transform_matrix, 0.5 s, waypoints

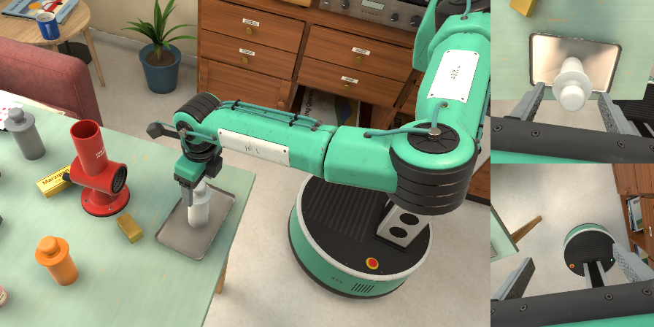R 535 96 436, 0 0 -100, 0 -100 0, 110. L 433 634 144, 0 0 -100, 1 -100 0, 75. Camera 185 1055 832, 21 -60 -77, -88 -45 11
right matrix: 1.000 0.000 -0.002 0.535 0.000 -1.000 -0.002 0.096 -0.002 0.002 -1.000 0.436; gripper: 0.110
left matrix: 1.000 0.005 0.003 0.433 0.005 -1.000 -0.003 0.634 0.003 0.003 -1.000 0.144; gripper: 0.075

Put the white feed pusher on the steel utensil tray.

right matrix: 1.000 0.000 -0.003 0.535 0.000 -1.000 -0.001 0.096 -0.003 0.001 -1.000 0.436
left matrix: 1.000 0.000 -0.002 0.433 0.000 -1.000 -0.003 0.634 -0.002 0.003 -1.000 0.178
